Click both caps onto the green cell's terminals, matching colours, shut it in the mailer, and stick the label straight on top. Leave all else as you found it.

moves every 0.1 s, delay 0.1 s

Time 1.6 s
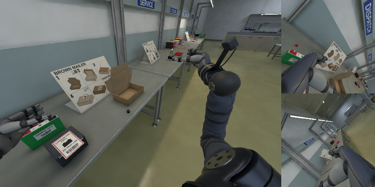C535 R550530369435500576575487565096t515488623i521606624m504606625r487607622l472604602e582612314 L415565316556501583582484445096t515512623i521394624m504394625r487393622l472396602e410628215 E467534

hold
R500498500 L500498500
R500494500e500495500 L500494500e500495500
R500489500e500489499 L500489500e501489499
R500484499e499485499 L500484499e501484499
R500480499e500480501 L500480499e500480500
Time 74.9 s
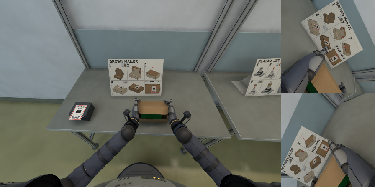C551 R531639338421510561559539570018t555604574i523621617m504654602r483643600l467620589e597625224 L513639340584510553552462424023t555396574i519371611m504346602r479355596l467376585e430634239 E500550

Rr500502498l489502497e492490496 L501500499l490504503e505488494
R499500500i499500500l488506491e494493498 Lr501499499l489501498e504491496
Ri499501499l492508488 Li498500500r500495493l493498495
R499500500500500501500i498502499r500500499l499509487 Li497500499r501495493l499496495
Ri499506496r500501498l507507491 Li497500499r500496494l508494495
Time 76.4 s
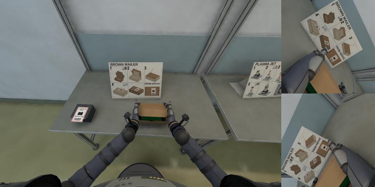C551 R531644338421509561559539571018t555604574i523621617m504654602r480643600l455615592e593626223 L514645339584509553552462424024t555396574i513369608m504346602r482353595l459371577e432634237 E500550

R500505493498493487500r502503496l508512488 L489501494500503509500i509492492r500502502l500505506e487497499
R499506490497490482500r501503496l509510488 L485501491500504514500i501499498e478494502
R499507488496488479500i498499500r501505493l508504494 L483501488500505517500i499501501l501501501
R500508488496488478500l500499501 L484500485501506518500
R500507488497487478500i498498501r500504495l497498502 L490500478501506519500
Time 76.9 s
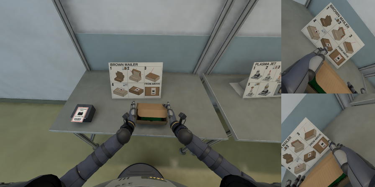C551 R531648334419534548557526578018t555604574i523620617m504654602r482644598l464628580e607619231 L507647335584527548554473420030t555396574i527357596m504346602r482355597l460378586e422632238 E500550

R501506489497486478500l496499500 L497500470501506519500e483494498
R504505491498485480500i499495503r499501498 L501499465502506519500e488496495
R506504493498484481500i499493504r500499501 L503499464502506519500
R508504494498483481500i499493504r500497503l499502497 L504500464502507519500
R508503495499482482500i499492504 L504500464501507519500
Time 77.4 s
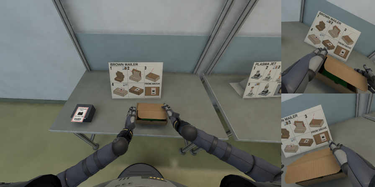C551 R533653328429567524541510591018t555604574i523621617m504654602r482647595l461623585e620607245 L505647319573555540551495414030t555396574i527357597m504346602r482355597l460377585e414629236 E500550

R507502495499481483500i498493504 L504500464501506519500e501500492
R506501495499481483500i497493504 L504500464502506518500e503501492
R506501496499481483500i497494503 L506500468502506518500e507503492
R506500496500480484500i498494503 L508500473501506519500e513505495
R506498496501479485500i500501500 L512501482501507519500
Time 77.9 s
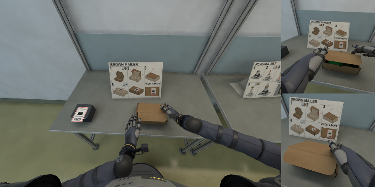C551 R538655325451587502509502600016t555604574i521618619m504654602r482645597l460624585e626595256 L506648299554577535539514409030t555396574i527357597m504346602r482355597l460377585e416629231 E500550

R506497496501478486500i502506496 L516501491501507519500
R505497496501478486500i504507496 L519500499500507519500
R505497497501478486500i506505496 L522500505500507519500
R505497497501479486500i505500500 L522501508500506518500e533506526
R505496497501479487500i502494504 L521500508500506517500e530503529
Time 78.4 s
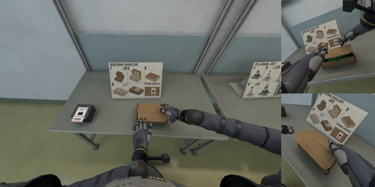C551 R542654322479597490469503595020t555604574i524626614m504654602r482645597l460624584e628586264 L514649295527591531519527405030t555396574i527357597m504346602r482355597l460377585e430634235 E500550

R504498496501482489500 L516500506500505514500e525501521
R503499497501486491500 L512500504500504510500
R501499497500492495500 L507499501500502506500
R500499498499497498500
R500500499
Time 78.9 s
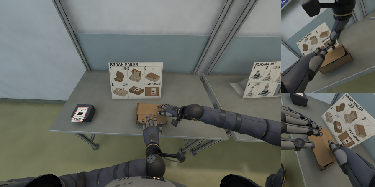C551 R545653321500599489445509583019t555604574i525623615m504654602r482645597l460624584e628582268 L521649298507595530505530405030t555396574i527357597m504346602r482355597l460377585e443635244 E500550

hold
Ri501503498l500499501
R500502498500500500500i501521480 L500504501
R500504497i502524475 L499509501
R499504497501500500500i501517480l500499500 L499512502500501500500
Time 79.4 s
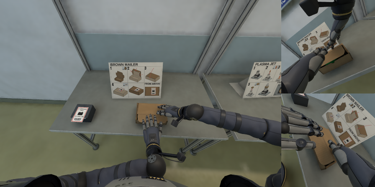C551 R545653320500599489445509583025t555604574i526635606m504654602r482645597l461621588e628582268 L521651298507595530505530405030t555396574i527357597m504346602r482355597l460377585e443635244 E500550

R499504498i501511484l500499500 L499512502
R499503498i501504493l499502497 L499512502
Ri501503494l499504495 L500513501
Ri500499501 L500513501
Ri500498501 L500513502
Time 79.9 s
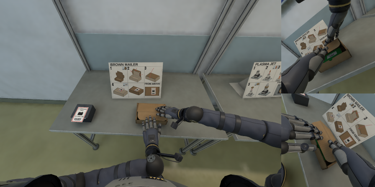C551 R545655319500599490445509583031t555604574i527647592m504654601r482645597l461620589e628583268 L521658299508595530504530405030t555396574i527357597m504346602r482355597l460377585e441634244 E500550

R500500500500500500500i501498502 L500513504
Ri501497502 L501512506
Ri501497502 L501511507e499500506
Ri500497501e501497502 L501511508e499499507
Ri501501496 L500511509m501501501
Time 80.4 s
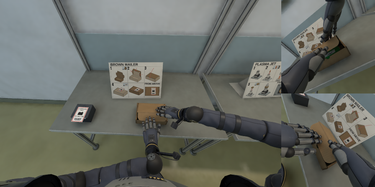C551 R545654320500599490445508583029t555604574i527643598m504654602r482645597l461621588e628583268 L522664302508595530504530405030t555396574i527357597m504346601r482355597l460377585e440634245 E500550

Ri500499498 L500511510
R500505499501500501500i501500497 L500512507
R500510497503500503500i500499502 L500513504m501502503
R500514495504500503500i500500502 L500514502
R500515495504500503500i500500502 L500514501m501504505
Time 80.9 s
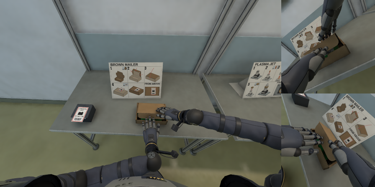C551 R545657319497600493445504583029t555604574i527644594m504654602r482645597l461621588e628583267 L522670305508594532504532405031t555396574i527357597m504344599r482355597l460377585e440634246 E500550

R500516495504500503500i500499502l500499501 L500514500m501504505
R500516496504500503500i500499502l500502497 L500513500m501504504
R500513498503500503500i500500501 L497508495498501500500
R499509499502500502500i500500501m500499501 L494501488500501500500e491500495
R499507499502500501500 L491496484501500500500m501500500e488500493
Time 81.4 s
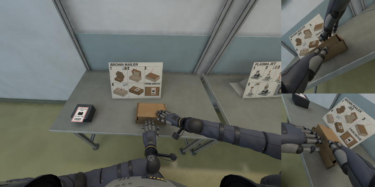C551 R545665316491600500445495583030t555604574i527644596m504654601r482645597l461620588e628587261 L521675302508594532504532405029t555396574i527357597m505349604r482355597l460377585e439634244 E500550

R500508498501500501500m500498502 L490494482501500500500m500498498
R500510498501500501500i500498502l499502497 L488495487501500500500
R500512499502500501500m500497503 L482496497502501500500m499498498
R500512499502500501500m500497504 L473495505504501500500
R500512499501500501500 L463494508506501500500e462491502
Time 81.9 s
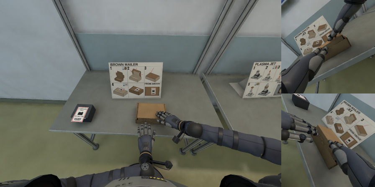C551 R544669316488599505445489583030t555604574i527644596m504655600r482645597l461620588e628590258 L513672297508593536503536407030t555396574i527357597m505347602r482355597l460377585e432634240 E500550

R500512499501500501500i500499501m500496504 L457493508507501499500e456487502
R499512499m500496504 L456492508507502499500e456484501
R500511500m500496504 L464493506506502500500e464484500
R500510500i500501499m500496505 L474495505505501500500e475488500
R501508500 L485497503
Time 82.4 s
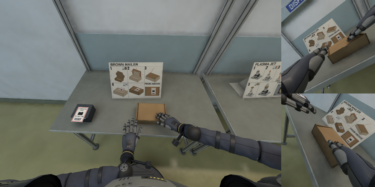C551 R544674316486599508445486583029t555604574i527643597m504654600r482645597l461620588e627594256 L493668301510588546501546411030t555396574i527357597m504346602r482355597l460377585e410627241 E500550

hold
Rm501494507r500499502
R500505500r500498503l499503496 L500501501
hold
Rm500493508r500499502l499503496
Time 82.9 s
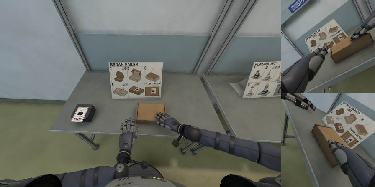C551 R544674316485598509445484582030t555604574i527644596m504655599r482646596l461621588e626595255 L490667301510587548501548412030t555396574i527357597m504346602r482355597l460377585e406625241 E500550

Rm500492509l500499500
L500501502
Rr500497503l500499501
Rm500492509l499504495
Rl499504494
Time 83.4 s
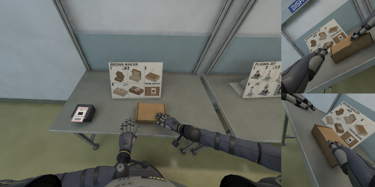C551 R544674316485598510446483582029t555604574i527644596m504654601r483645598l461619590e626595255 L490668302510587548501548412030t555396574i527357597m504346602r482355597l460377585e406625241 E500550

Rm500492508
Rl500502497 Lt501500500
Rr499499500l500499501 Lt515512507i499506507m500504504r500503504
Rr499499499l500502497 Lt523538525i498518518m501516514r501530520l501512510
Rr499499499 Lt508568541i497528522m502528519r505580515l507549519
Rr500500499 Lt470587543i498527518m502538517r507596474l516577495
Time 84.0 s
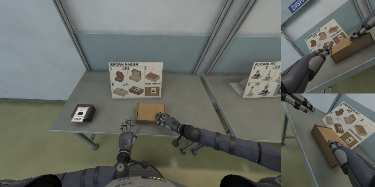C551 R544674316485598510446483582029t555604574i527644596m504653602r482644599l461620589e626595255 L490668302510587548501548412037t570409582i526363605m504352608r482364606l461380588e406625241 E500550

Rr500500497 Lt441579525i498520510m501528510r506568451l516565465
Rr499501496l499502497 Lt450548508m500518504r503523459l518529458
Rr499502495 Lt473524498i500502501m500507501l506504477
Rm501492509r500500497 Lt491509497r500500494
R501504499m501491510r501499502 L497500502501500500500t496494500i500504500m500507500r500500496l501500498
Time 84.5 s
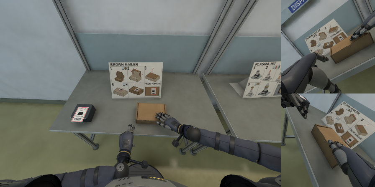C551 R544674316485598510446484582030t555604574i527644596m504654600r482646595l461621588e626595255 L490668302510587548501548412096t519508624i523397625m506393625r490460570l478461562e406625241 E500550

R501501500r501498504 L489498505503502500500t498486501i500512501m500512500
R500497500 L480495510506505499500t499486501i500513500m500512500l500500499
R500493500m500491510r500498503 L469492516511508499500i500511500m500512500
R500489499m500492508r500500501 L460490519514511498500i500511500m500512500
R500486499m500493507 L456488521515512498500t499497498i500512500m500512500e458461509
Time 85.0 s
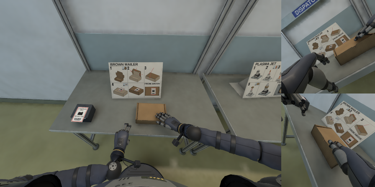C551 R544672316486599508445485583028t555604574i527644596m505651605r483644598l461620588e627594255 L482665306514582555496556417072t516496626i523410625m506408625r490460567l479461560e397619241 E500550

R500484500m500495505 L455488522515512498500t500490500i500511500m500512500e464461510
R500482500m499505495 L455489523515512498500t500488500i500511500m500512500e470464508
R501482500 L455489523515512498500t500489500i500511500m500512500
R500483500 L456489522515512498500t500490500i500506500m500505500
R500485500m500505495 L460490519514510498500t500490500i500504500m500505500
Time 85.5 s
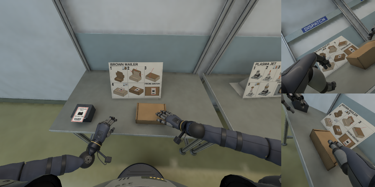C551 R544664315487599507445487583027t555604574i527644596m504649607r483645598l461620588e630588256 L458658319531563571481577439042t515484624i523428626m506427625r490460567l479461560e378599246 E500550

R500488500 L470492515511508498500t500496499i500504499m500504499r500499499
R500492500 L481494510507506499500t500500499i500502500m500501500
L491497505t500497499i500502499m500502499
R500499500 Lt501482496i499508498m500507497r500500498l500500498
Lt500497501i500499500m500501500r500500501l501500500
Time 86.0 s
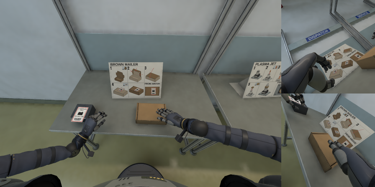C551 R544658315487599507445487583029t555604574i527644596m504654602r483645598l461621588e631586256 L444654326543550575476587456029t515477624i523434625m506432625r490459566l479461560e375592248 E500550

R500500500 Lt500496500i500502500m500503500r500501500l501500500
Lt499507502i501495501m500496502r500500501l500500501
Lt500504501
hold
hold
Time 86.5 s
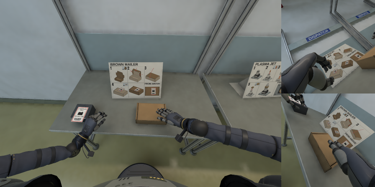C551 R544658315487599507445487583029t555604574i527644596m504654602r483645598l461621588e631586256 L444654326542550576476587456025t515473624i524433625m506433625r490460566l478461560e375592248 E500550

B501500502
B504500511
B510500526
B516501541
L498501502 B521501554
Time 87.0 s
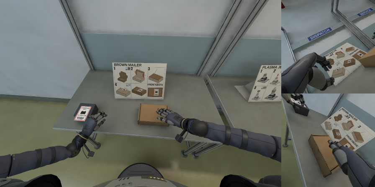C551 R544658316487599507445487583029t555604574i527644596m504654602r483645598l461621588e631586254 L444653327542550576476587456026t515473624i524433625m506433625r490460566l478461560e375593251 E500550

R498501502500499500500 L498501501 B524501563
R498500501 B526502568
B527502570
B526502567
B524501560
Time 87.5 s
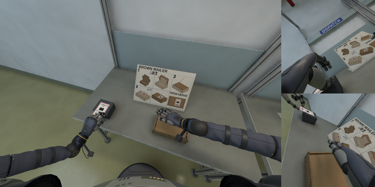C551 R544658316487599507445487582029t555604574i527644596m504654602r483645598l461621588e632586252 L444654326542550575476587456026t515473624i524433625m506433625r490460566l478461560e376592250 E500550

B520501550
R501500499 B515501538
L501499499 B509500524
hold
R502499498500501500500
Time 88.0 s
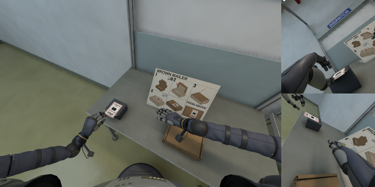C551 R544658315487599506445487582029t555604574i527644596m504654602r483645598l461621588e631586256 L444654326542550575476587456026t515473624i524433625m506433625r490460566l478461560e375592248 E500550

L501499499
hold
hold
hold
hold
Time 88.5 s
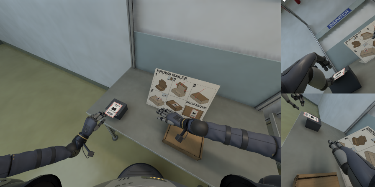C551 R544658315487599506445487583029t555604574i527644596m504654602r483645598l461621588e631586256 L444654326542550575476587456026t515473624i524433625m506433625r490460566l478461560e375592248 E500550

hold
L500507499
L499514499
L498517499
L498516499
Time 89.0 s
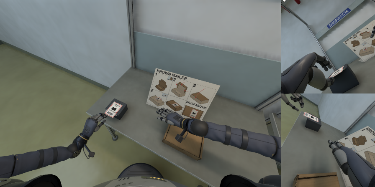C551 R544658316487599507445487583029t555604574i527644596m504654602r483645598l461621588e631586256 L443658326542550576476587456026t515473624i524433625m506433625r490460566l478461560e376594249 E500550

L499510499
hold
hold
hold
L503501506500499500500t500498500m500501500
L506501513t501488497i499504499m500505498r500500499l501500499
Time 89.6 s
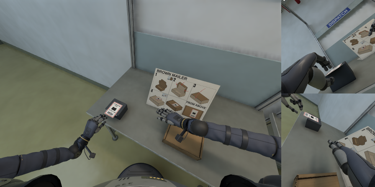C551 R544658316487599507445487583029t555604574i527644596m504654602r483645598l461621588e631586257 L443661326542550576476587456026t515473624i524433625m506433625r490460566l478461560e378597249 E500550

L508501516t500497500i500502500m500503500r499500500l501500500
L509501516t500492498i500503499m500503499r500500499l500500499
L509500515t502483494i499509498m500508497r500500497l500500498
L507500513t500501500i500500501m500501500r500500501l500500501
L504500508t500494498i499503499m500504499r500500499l500500499
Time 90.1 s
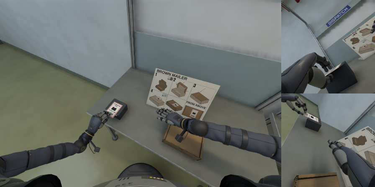C551 R544658315487599507445487583029t555604574i527644596m504654602r483645598l461621588e631586256 L447662333542550576476587456008t516461622i523438624m506439623r490460565l479461558e381600253 E500550

Lt498514505i501497502m500496503r500500502l500500501
Lt499512504i501498501m500497502
Lt499514503
Lt500508501
hold
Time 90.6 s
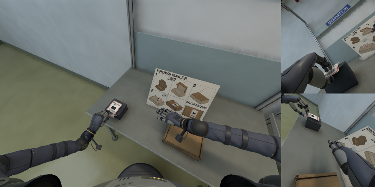C551 R544658315487599506445487583029t555604574i527644596m504654602r483645598l461621588e631586256 L448662336542550576476587456020t515472625i524437626m506437625r490460566l478461559e382601254 E500550

Lt500501500
L500500499t500499500
Lt500498500
Lt500497500
Lt500497500
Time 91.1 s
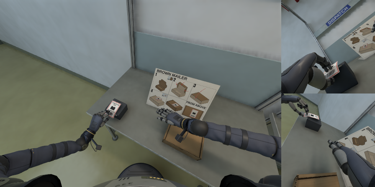C551 R544658315487599506445487583029t555604574i527644596m504654602r483645598l461621588e631586256 L448662335542550576476587456023t515474625i524437626m506437626r490460566l478461559e382601254 E500550

Lt500497500
Lt500498499
Lt500498499
hold
hold
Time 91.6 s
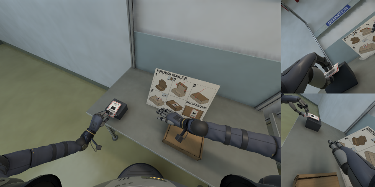C551 R544658315487599507445487583029t555604574i527644596m504654602r483645598l461621588e631586256 L448662335542550576476587456019t515470624i524437626m506437626r490460566l478461559e382601254 E500550

hold
hold
Li500506500m500505500
Lt500501500
Li500506500m500506500
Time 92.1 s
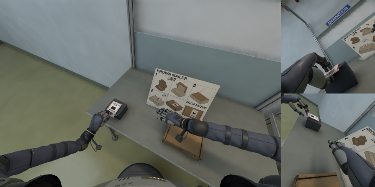C551 R544658315487599507445487583029t555604574i527644596m504654602r483645598l461621588e631586256 L448662335542550576476587456017t515469624i524438626m506438626r490460566l478461559e382601254 E500550

Li500506500m500506500
Li500506500m500506500
Li499506499m500506499
Lt501491498i498504498m500503498r500500499
Lt501485496i498505497m499504496r500500497l501499498
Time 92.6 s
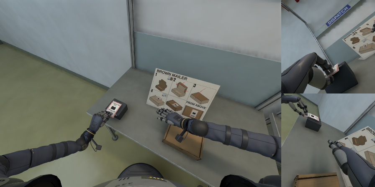C551 R544658316487599507445487583029t555604574i527644596m504654602r483645598l461621588e631586256 L448662335542550576476587456008t515470624i524448626m506447626r490460566l478461559e382601254 E500550

Lt500492498i500500499m500501498
Re499508492 Lt500497499r500499498
Re497514486 Li500502500m500502500
Re497515484 Lt500498500i499504499m500503499
Re496515485 Lt500497500r500500499l500500499
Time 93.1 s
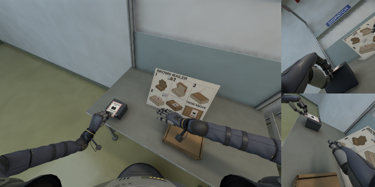C551 R544658315487599506445487583029t555604574i527644596m504654602r483645598l461621588e630589254 L448661335542550576476587456001t516464623i523449624m506447624r490459563l479460557e382601254 E500550

Re495516485 Lt500495499m500503499
Re493516484 Lt501495498i499505498m499504498
Re492517483 Lt501493498
Re491518483 Li499506498m499505498r500500499l500500499
Re489520482 Lt501491497
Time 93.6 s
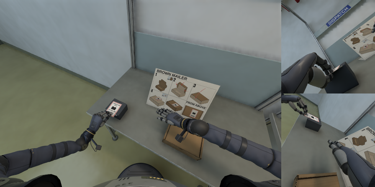C551 R544658316487599506445487583029t555604574i527644596m504654602r483645598l461621588e627597245 L448661335542550576477587456000t516463623i523450624m506448624r490459562l479460556e382601254 E500550

R501500501500499500500e491514486 L500499502t501490497i498507497m500506498
R503499503500497500500 L501493503t501489496m500506497r500499499
R506498506501495500500 L502486504t501486496i498509497m500507497
R510497508501494501500 L503481506t502485495i498509497l500500499
R512496509501492501500 L503479506t502485495i497510496m499506498r500500499
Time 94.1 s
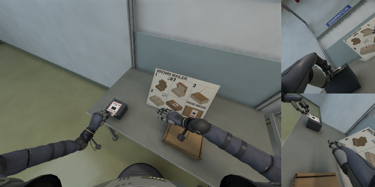C551 R546658317486599507442487580029t555604574i527644596m504654602r483645598l461621588e625601241 L449658336542550576476587456000t516462623i523451624m506451623r490459561l478460555e381599254 E500550

R515495511502489501500 L503477505t502483494i497512495m499508497
R516494512502487501500 L505474506t502482493i497513494m499509496
R517493513502487501500 L509472508t502480492i496513494m500509495
R518494514502488501500 L518474508500497500500t502478491m500511494r499499499l501499499
R519494514502488501500 L534481508500493500500t503477490i493512494
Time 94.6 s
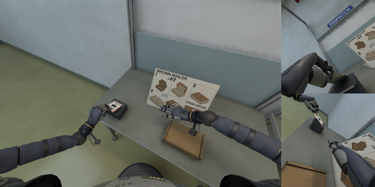C551 R554655323484598507427483566029t555604574i527644596m504654602r483645598l461621588e631589249 L451645339542550576476587456000t515462623i526453624m506451625r490459560l478460555e377594253 E500550

R518494513502487502500 L549489507500491500500i493513494r500499498l500499498
R518493513502486502500 L557495506500489500500t505476489i493514493m501511493r500499498e535541511
R517493513502486502500 L559499505500488500500t506475489i494516492m502512493r500499498l500499498e545544513
R517494513502487501500 L560499506501488501500i495517491m501511493r500499498e553544512
R516494513502487501500 L560499506500488501500e560541511
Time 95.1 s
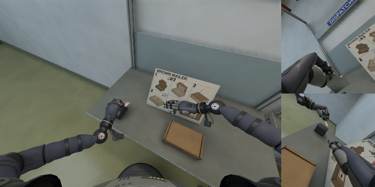C551 R563651330479598506413479545029t555604574i527644596m504654602r483645598l461621588e632587252 L477639343528550582485587452000t514461623i523452625m506452624r490457558l478459552e391610257 E500550

R516493513502487501500 L559499506500488500500e565535511
R515494512502488501500 L559500506500489500500
R514495511502490501500 L558499505500489500500
R510497508501492501500 L551499504500490500500t508472486i495519490m499513492
R508497506501495500500 L540499503500492500500t507475488i495517491m499511493
